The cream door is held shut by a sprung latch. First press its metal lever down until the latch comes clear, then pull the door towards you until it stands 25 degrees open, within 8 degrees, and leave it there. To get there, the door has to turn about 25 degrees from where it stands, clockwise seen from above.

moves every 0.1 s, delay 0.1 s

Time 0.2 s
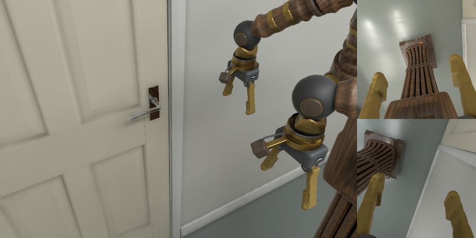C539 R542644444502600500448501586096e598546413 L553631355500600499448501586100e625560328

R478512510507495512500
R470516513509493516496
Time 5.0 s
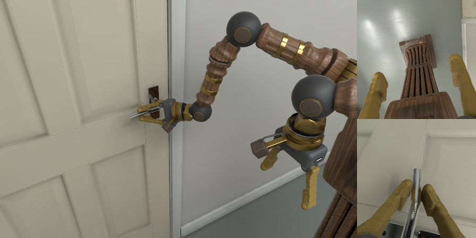C539 R463673467405524521483406529015e545588458 L553631355500600499448501586100e625560328

L502499501
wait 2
R502504502504500493500
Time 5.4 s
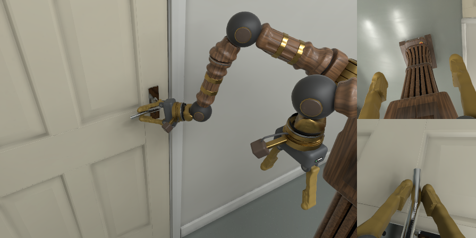C539 R463673467405524521483406529015e545588458 L553631355500600499448501586100e625560328

R502510502508500486500
R503515502512500480500
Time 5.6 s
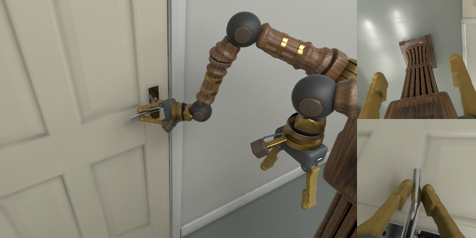C539 R463673467405524521482406528015e545588458 L553631355500600499448501586100e625560328

R504520503513500477500
R506520504513500476500
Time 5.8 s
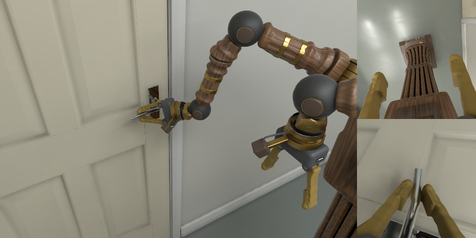C539 R463675467408532523473406522015e545586454 L554631355500600499448501586100e625560328

R507520505513500476500
R509521506513501476500
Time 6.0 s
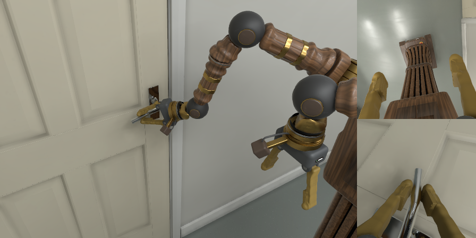C539 R463677467413541526462409515015e545585449 L554631355500600499448501586100e625560328

R510521507513501476500
R512521509513501475500
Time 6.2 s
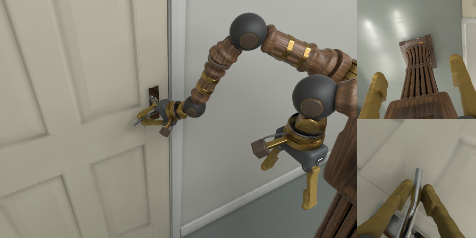C539 R464680468418549529451413508015e545584443 L554631355500600499448501586100e625560328

R513520509512501476500
R514516504508501482500
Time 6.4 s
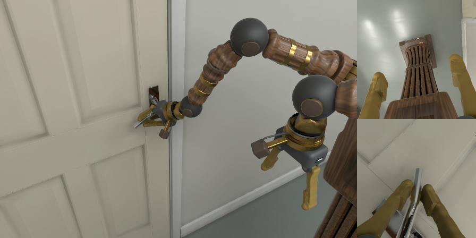C539 R464682468425557534440420502015e545585436 L554631355500600499448501586100e625560328

R514512498
R517509488499502494500
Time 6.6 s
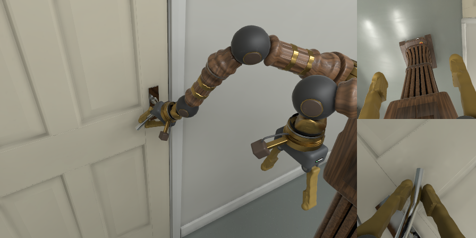C539 R465684469431562538432427497015e545587429 L553631355500600499448501586100e625560328

R520508478497503497500
R522506467494504500500e506509464
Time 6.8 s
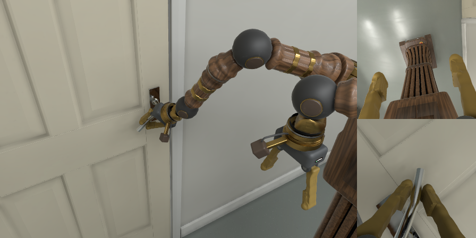C539 R466684467433563539431428497015e546587426 L553631355500600499448501586100e625560328

R523504457492504504500e508506464
R521501450489504510500e509504468
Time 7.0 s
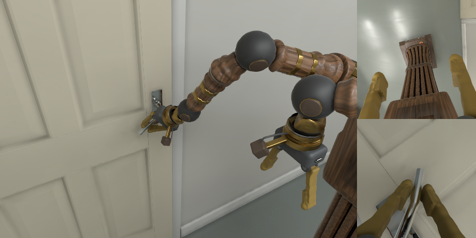C539 R469684461434564539431428500015e547586421 L553631355500600499448501586100e625560328

R519498446488504515500e509505469
R516496444487504518500
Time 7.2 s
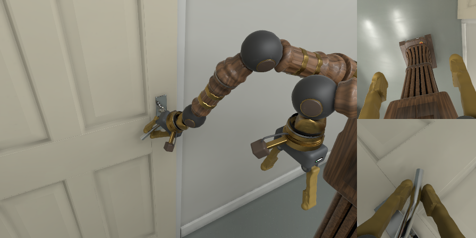C539 R472683453431563537434425505015e550584417 L553631355500600499448501586100e625560328

R514495443488504520500
R511494443488503521500
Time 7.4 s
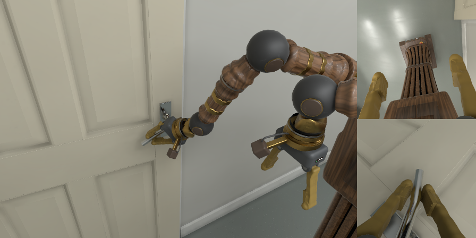C539 R474682443426558534443419512015e552582414 L554631355500600499448501586100e625560328

R509493443489503522500
R508493443491503522500
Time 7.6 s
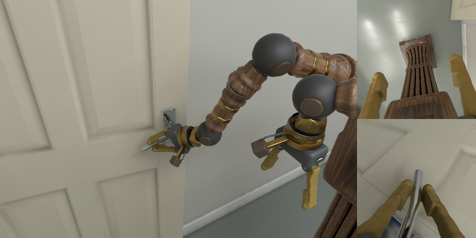C539 R476680434420550532453414519015e554582408 L554631355500600499448501586100e625560328

R506492443492503522500e510530461
R505493445493502521500
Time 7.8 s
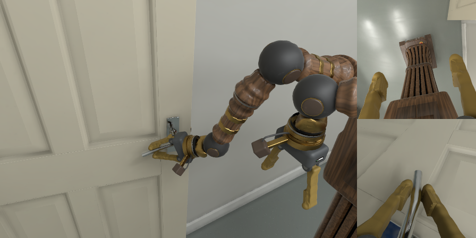C539 R477677424415542531465410525015e557584402 L554631355500600499448501586100e625560328

R504494448494501519500
R503496456496501516500e502529480
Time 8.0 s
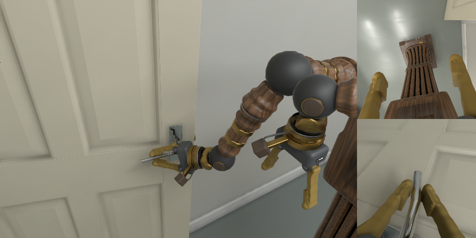C539 R478675415411532531477407529015e560587396 L554631355500600499448501586100e625560328

R502497463497501513500e496527490
R501498473498501510500e493523496
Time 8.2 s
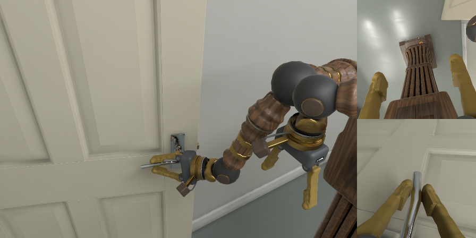C539 R479674407408524531486406531015e562590391 L554631355500600499448501586100e625560328

R500500482498501507500
R500501491
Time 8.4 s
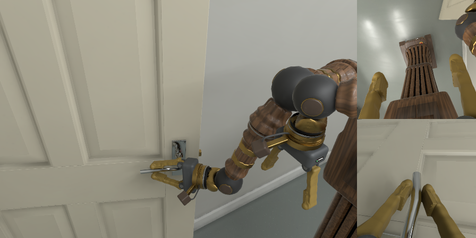C539 R479673401407518531493406532015e562592390 L554631355500600499448501586100e625560328

hold
hold
